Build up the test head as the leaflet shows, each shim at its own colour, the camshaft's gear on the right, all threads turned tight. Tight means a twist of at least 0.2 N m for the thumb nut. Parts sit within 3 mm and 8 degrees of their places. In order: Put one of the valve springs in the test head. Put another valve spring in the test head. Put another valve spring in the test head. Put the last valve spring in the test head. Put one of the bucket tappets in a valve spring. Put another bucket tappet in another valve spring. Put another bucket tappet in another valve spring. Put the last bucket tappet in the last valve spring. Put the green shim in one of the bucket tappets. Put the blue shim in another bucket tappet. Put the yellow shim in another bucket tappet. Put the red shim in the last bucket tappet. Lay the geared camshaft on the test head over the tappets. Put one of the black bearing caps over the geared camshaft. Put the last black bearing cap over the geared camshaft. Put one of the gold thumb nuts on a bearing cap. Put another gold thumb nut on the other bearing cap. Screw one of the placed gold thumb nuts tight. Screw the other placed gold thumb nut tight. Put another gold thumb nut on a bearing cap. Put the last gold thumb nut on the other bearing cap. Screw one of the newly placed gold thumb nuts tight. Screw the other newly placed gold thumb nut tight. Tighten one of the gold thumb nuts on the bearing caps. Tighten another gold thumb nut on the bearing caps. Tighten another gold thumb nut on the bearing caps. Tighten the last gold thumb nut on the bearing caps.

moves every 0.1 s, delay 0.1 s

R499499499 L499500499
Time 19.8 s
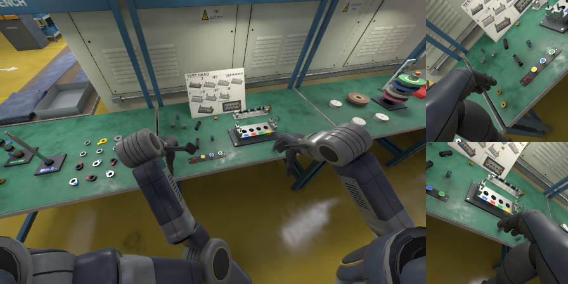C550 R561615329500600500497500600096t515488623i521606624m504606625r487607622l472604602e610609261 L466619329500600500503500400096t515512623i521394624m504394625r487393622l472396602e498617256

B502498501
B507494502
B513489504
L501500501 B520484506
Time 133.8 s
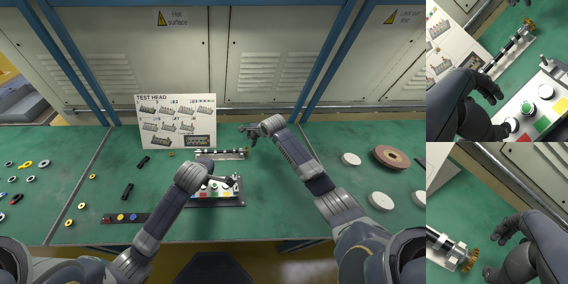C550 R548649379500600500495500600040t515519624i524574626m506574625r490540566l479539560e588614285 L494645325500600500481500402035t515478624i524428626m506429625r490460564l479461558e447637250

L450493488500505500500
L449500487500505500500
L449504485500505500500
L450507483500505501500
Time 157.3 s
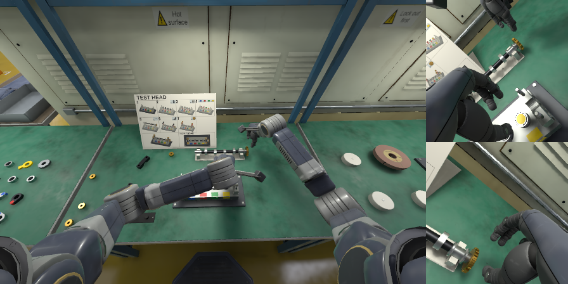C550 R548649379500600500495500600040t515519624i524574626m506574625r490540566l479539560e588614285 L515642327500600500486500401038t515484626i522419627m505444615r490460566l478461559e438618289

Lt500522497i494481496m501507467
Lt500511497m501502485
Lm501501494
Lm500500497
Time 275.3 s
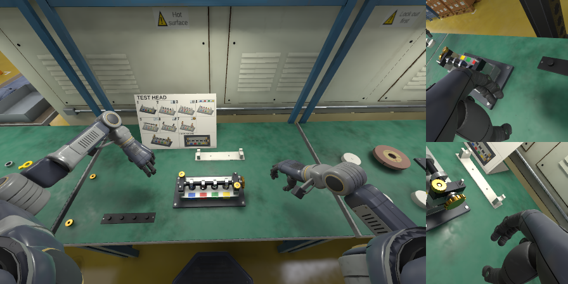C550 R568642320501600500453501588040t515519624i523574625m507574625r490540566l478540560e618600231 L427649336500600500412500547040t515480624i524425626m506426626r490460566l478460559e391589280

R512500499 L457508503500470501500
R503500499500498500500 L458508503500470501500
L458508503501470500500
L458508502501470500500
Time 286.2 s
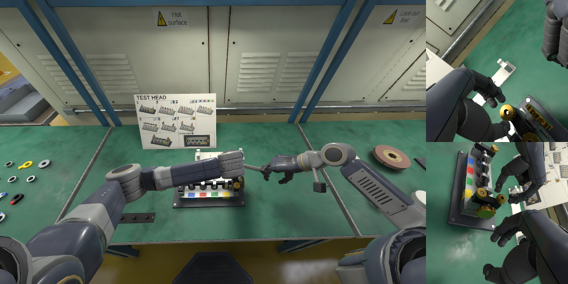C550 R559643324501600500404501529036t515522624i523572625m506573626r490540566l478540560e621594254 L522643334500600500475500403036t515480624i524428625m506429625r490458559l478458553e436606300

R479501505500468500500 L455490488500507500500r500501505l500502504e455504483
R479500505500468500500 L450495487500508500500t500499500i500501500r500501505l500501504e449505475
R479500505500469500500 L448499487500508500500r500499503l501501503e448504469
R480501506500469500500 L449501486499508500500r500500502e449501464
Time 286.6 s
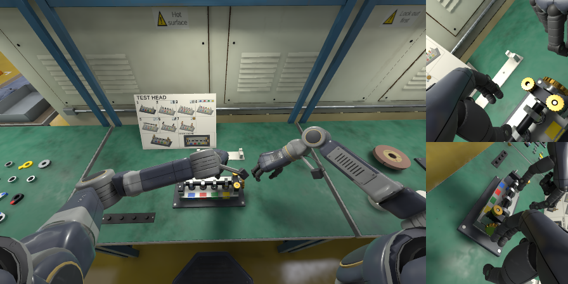C550 R551644327500600500402500482036t515522624i523572625m506573626r490540566l478540560e616592273 L503640329500600501464501407041t515481624i524425626m506425625r490460565l478461558e415608289

R480501506500468500500 L449503486499507500500l500500501e451497459
R480501505500468500500 L449504487500507500500l500500501e453492454
R480501505501469500500 L448505488500508501500
R480501505501469500500 L448506487499508501500
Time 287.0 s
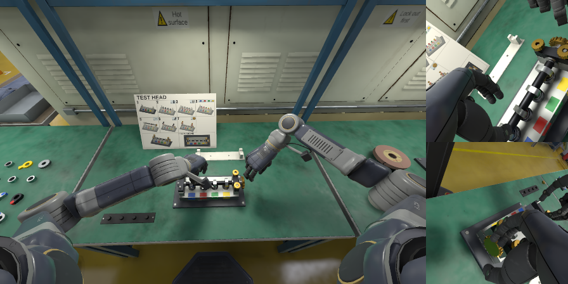C550 R542645329500600500421500439036t515522624i523572625m506573626r490540566l478540560e606589291 L482642324500600501454501411040t515481624i524426626m506425625r490460566l479461559e395605269

R480501505500469500500e466490536 L448507487499507500500
R480501505500468500500e464488534 L449508487500507500500
R481501506500468500500e462490530 L449508487500508500500
R482501505500469500500e461492526 L449508487500508500500
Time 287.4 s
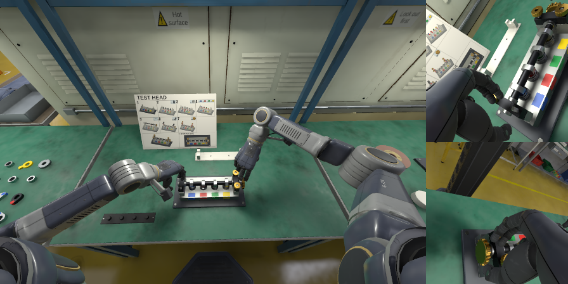C550 R534645332500600500458500409036t515522624i523572625m506573626r490540566l478540560e591584305 L460645318500600500444500417040t515481624i524426626m506425625r490460566l479461560e381594246

R482501505501471500500e461490523 L449508488500508500500
R485501504501475500500e467493516 L450509488500508500500
R489501503500481500500e475495510 L451509487500508500500
R495503501500489500500e484499506 L452510487500508501500
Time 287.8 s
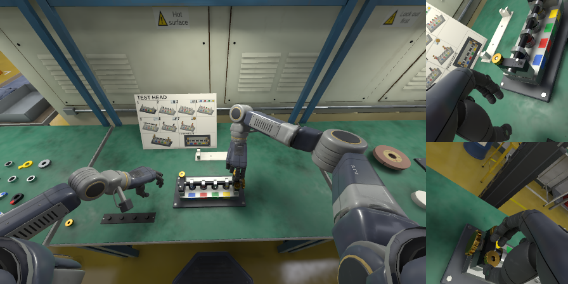C550 R527646334500600500494500400036t515522624i523572625m506573626r490540566l478540560e579582311 L440648314500600500436500423040t515481624i524426626m506425625r490460566l479461560e377581233

R499507500 L452510487500508501500
R501509499 L452510487500508500500
R501507499 L452510487500509500500
R501504499 L452510487500509500500
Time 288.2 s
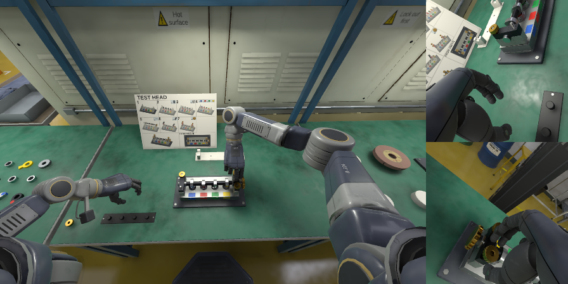C550 R526649335500600499504499400036t515522624i523572625m506573626r490540566l478540560e575583312 L416654307500600500427500432040t515481624i524426626m506425625r490460566l479461560e380581219

R501502499 L452510487499509500500
L452511487499508501500e501505502
L452511488500508501500e499503506
L451511488500508501500e498504510
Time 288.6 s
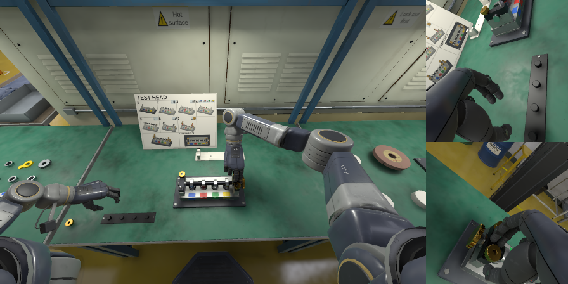C550 R526650335500600500504500400036t515522624i523572625m506573626r490540566l478540560e575583312 L397658302500600500420500441040t515481624i524426626m506425625r490460566l479461560e381584217

L452511487500508500500e497505515
L451511487500508500500e496504520
L451512487500508501500e496504524
L453512488500508501500e496504529
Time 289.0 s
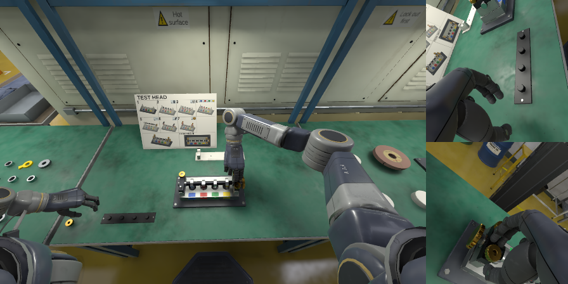C550 R526650335500600500504500400036t515522624i523572625m506573626r490540566l478540560e575583312 L376663297501600500413501451040t515481624i524426626m506425625r490460566l479461560e380585222

L455511488500508501500e496503535
L462509490500506501500
L471507492500504501500
L484504494
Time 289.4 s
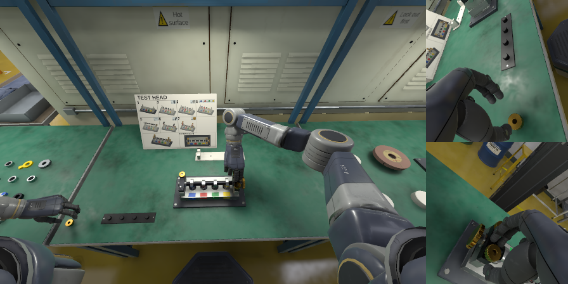C550 R526650335500600500504500400036t515522624i523572625m506573626r490540566l478540560e575583312 L357668292501600501408501461040t515481624i524426626m506425625r490460566l479461560e379587236

L494500497499501501500
hold
hold
hold
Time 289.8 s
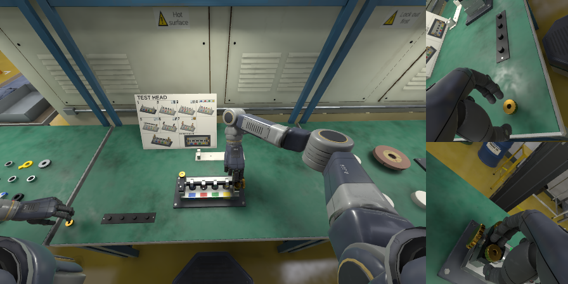C550 R526650335500600500504500400036t515522624i523572625m506573626r490540566l478540560e575583312 L352669291500600500407500463040t515481624i524426626m506425625r490460566l479461560e379588241

hold
L502499499
R501499499 L503499499
hold
hold
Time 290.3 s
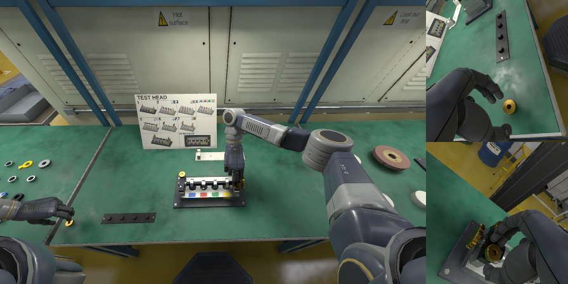C550 R526650335500600500504500400036t515522624i523572625m506573626r490540566l478540560e575583312 L353669291500600500407500463040t515481624i524426626m506425625r490460566l479461560e379588240

Rt500501500m500498499 L505504498
Rt500502500 L509510497
Rt501507499i500497500m500495499r500500498l501500499 L508512497
Rt500501500i500500501m500499500r499500500l500499500 L505512498
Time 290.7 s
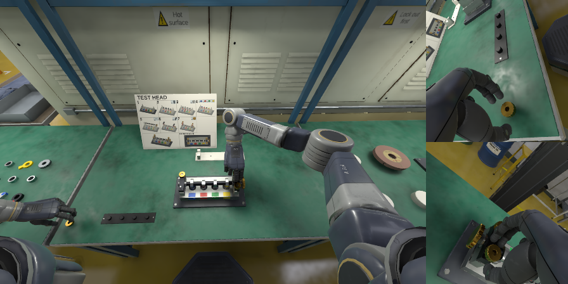C550 R526650335500600500504500400034t515523624i523572625m506571625r490540566l478540560e575583312 L354671291500600500407500463040t515481624i524426626m506425625r490460566l479461560e380589239

Rt500507499i500497500m500497499r500500499l500500499 L502510499
Rt499497501i500499500m500501501r500500501l500500501 L502508500t500496500i500505500m500505500
Rt500497501 Lt500488500i500511500m500512500
Ri500501500 L501500499t500495499i500503499m500502499
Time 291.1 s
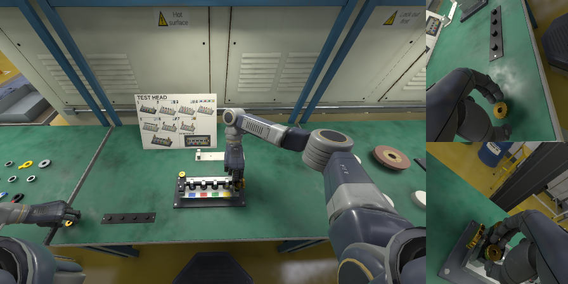C550 R526650335500600500504500400028t515526624i523570625m506569625r490540566l479539559e575583312 L355677291500600500407500463035t515479624i524429626m506428626r490460566l479461560e381592241

Rm500501500 Lt500499500i500504500m500502500
Lt500497500i500504500m500504500
Lt500498500m500504500
Lt500496500m500504500
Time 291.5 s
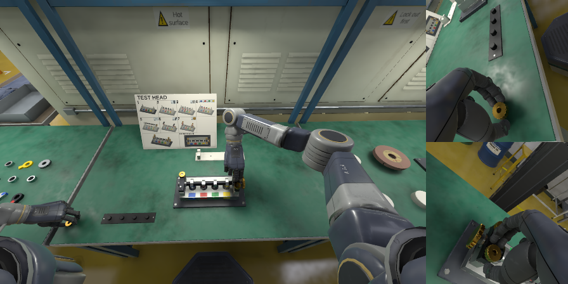C550 R526650335500600500504500400032t515524625i523571625m506570625r490540566l479539560e575583312 L355677291500600500407500463023t515473624i524435626m506435625r490460566l479461560e381592241

Lt500496499i500503499m500502499
Lt501490497i499506498m500504498r500499498l500500498
L501498499t502484495i499509497m500507497r500500497l501500497
L502496499t502484495r500500497
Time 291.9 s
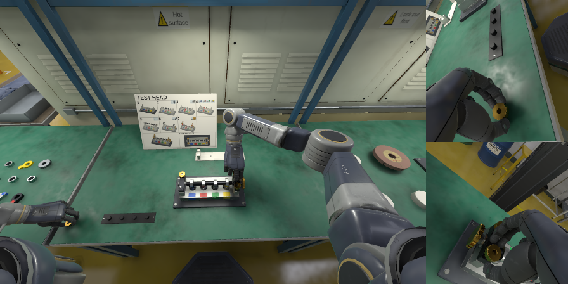C550 R526650335500600500504500400032t515524625i523571625m506571625r490540566l479539560e575583312 L355677291500600500407500463020t515472624i524437625m506436625r490459565l479461558e381592241

L504490499i498509497m499507497r500500497l501499497
L508484501501499500500t501490498i498507498m499505498r500500497e496490485
L519482504501497500500r500500497l500500498
L532482506500495500500r500500497l500500498
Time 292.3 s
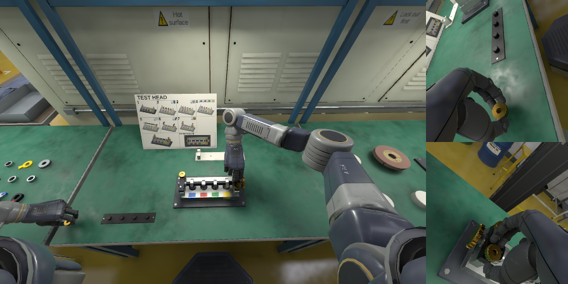C550 R526649335500600500504500400032t515524625i523571625m506571625r490540566l479539560e575583312 L358672291500600500408500462019t515471624i524437625m506437624r490460561l479460555e380588234

L543482508500494500500t501489497m500504499l500500498
L549482510500494500500r500499497l500499498e503493472
L551483511500494500500t501487497m500505499l500499498e502492479
L552484512500493500500t501485496i499508498m500506498e502494484
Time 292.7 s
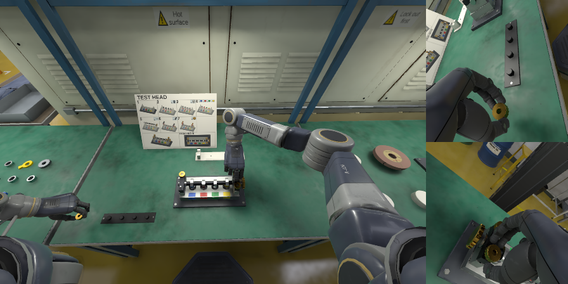C550 R526649335500600500504500400032t515524625i523571625m506571625r490540566l479539560e575583312 L373665295500600500411500455019t515471624i524437625m506437625r490459558l479460553e381587224

L552484512501493499500r499499499l500499499e502495487
L552484511501493499500t501488497i499508498m500505498e501495492
L552485511500493500500t501487496r499499499e499494498
L553486511500494500500t501491497i499506498m500504498r500498499e497494503
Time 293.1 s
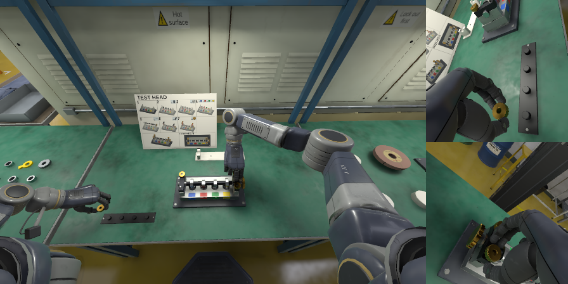C550 R526649335500600500504500400032t515524625i523571625m506571625r490540566l479539560e575583312 L395659301500600500416500446019t515471624i524437626m506437625r490458556l478458551e381584217

L553486511501494499500t501491498e496493508
L552487511501493499500
L552487511500493500500t501489497i499506498
R501500499 L552487511500493500500
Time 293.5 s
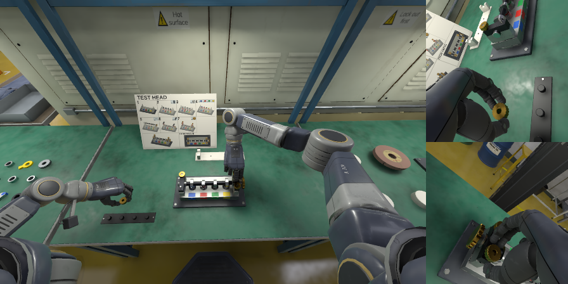C550 R526650335500600500504500400032t515524625i523571625m506571625r490540566l479539560e575583312 L420653307500600500423500437019t515472624i524437625m506437625r490457556l478458551e379579222

L552488511500493499500e492491535
L553489512500493499500e494497540
L553489511500493500500e499509542
L553489511500493500500
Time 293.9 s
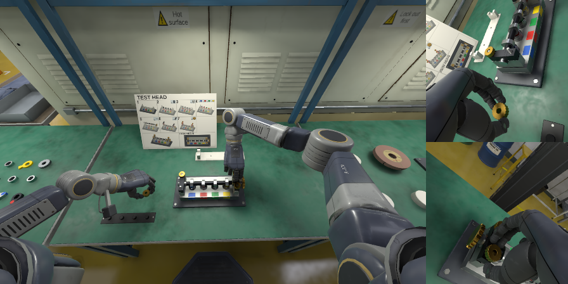C550 R526649335500600500504500400032t515524625i523571625m506571625r490540566l479539560e575583312 L443648312500600500429500430019t515471624i524437625m506437625r490457556l478458551e376579239

L551491511500492500500
L548493511501493500500
L538497509501494499500
L526501505500496499500
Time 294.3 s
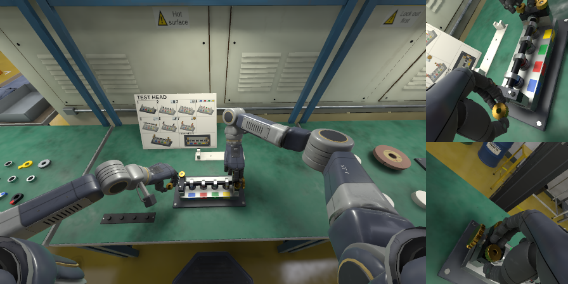C550 R526649335500600500504500400032t515524625i523571625m506571625r490540566l479539560e575583312 L464645317500600500436500423019t515471624i524437625m506437625r490457556l478458551e382592256

L513502502500498500500
hold
hold
hold
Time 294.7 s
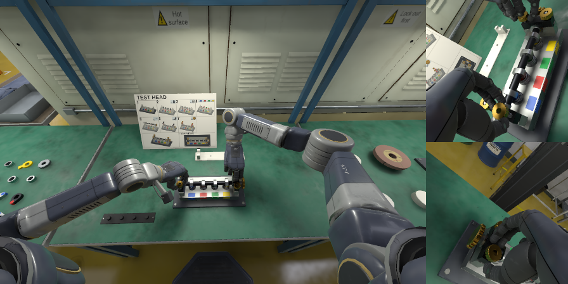C550 R526649335500600500504500400032t515524625i523571625m506571625r490540566l479539560e575583312 L469645319500600500438500421019t515471624i524437625m506437625r490457556l478458551e384594259

hold
hold
L501500499
L501502499
L501505498
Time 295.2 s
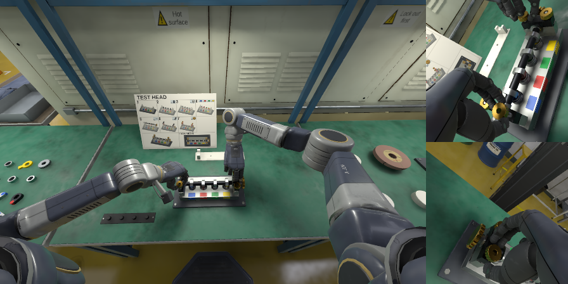C550 R526649335500600500504500400032t515524625i523571625m506571625r490540566l479539560e575583312 L469646319500600500438500421019t515471624i524437625m506437625r490457556l478458551e384595258

L501505498
L501505499
L501505499
L500505499
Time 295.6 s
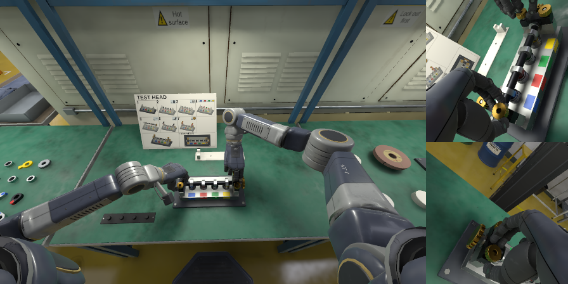C550 R526649335500600500504500400032t515524625i523571625m506571625r490540566l479539560e575583312 L469648319500600500438500421019t515471624i524437625m506437625r490457556l478458551e385596258

L500503499
hold
Lt500489497i498507498
hold
Rt500502500i500499500m500498500
Rt500506500i500496500m500495500 Lt501488497
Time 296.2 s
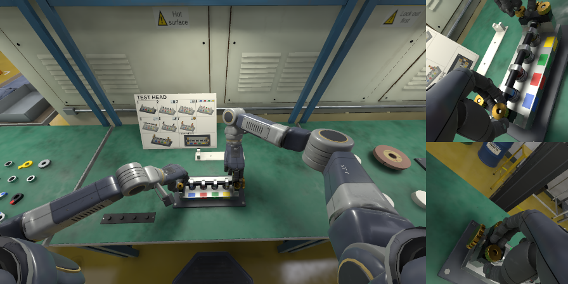C550 R526649335500600500504500400031t515524625i523570625m506570625r490540566l479539560e575583312 L469649319500600500438500421019t514471624i523437625m506437625r490457556l478458551e385596257

Ri500496500m500495500 L501499500500499500500
Rt500505500i500495500m500495500
R501499499500501500500t500502499i500499500m500499499 L501499499501501500500
R501500499500517500500t501515495i499494498m500493497r500500498l500500498 L501500499500513500500t501485496i499508498m500505498
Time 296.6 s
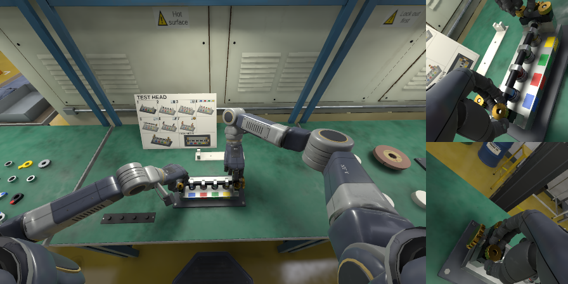C550 R526649335500600500504500400022t515528625i523566625m506566626r490540566l479539560e575583312 L469649319500600500439500421019t514472624i523437625m506437625r490457556l478458551e385597258

R501500499501538500500t502523492i499491497m499489495r500500497l501500497e527509487 L501500498500529501500t501484495m500506498
R501499499500550500500i499491497r500500497 L501500499500537501500i499509497
R501499498500552500500t504524491i499489497m500490496r500500497l501501497e540514475 L500500499500537500500e500468525
R501499498500552500500t504525490i498488496m500489496r500500497 L500499500500537500500t501485496
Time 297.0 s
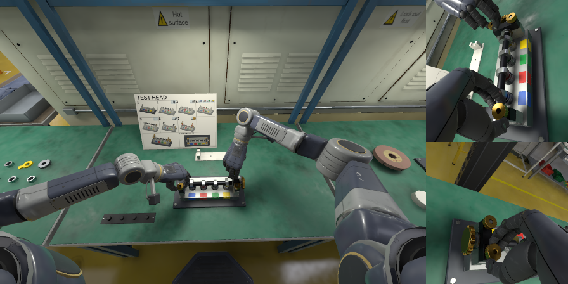C550 R525650335501600500442500419018t514531624i524565625m506563624r490540563l479540557e589588304 L468650318499600500409499459019t515471624i524438625m506437625r490457556l478458551e382580267

R501499498500553500500t504528489i498486496m500487495r500500497l500500498e540515464 L500499499500539499500
R500499498500554500500t504526490i498487496m499488495r500500497l500500498 L501499499500541499500
R500499498500555500500t504524491i498488496m500489496l500500498e533511460 L501499499500541500500
R500499498501554501500t504521493i498491497m500492497r500501497l500501498 L501499499500540500500t499486496i498508498m501504499
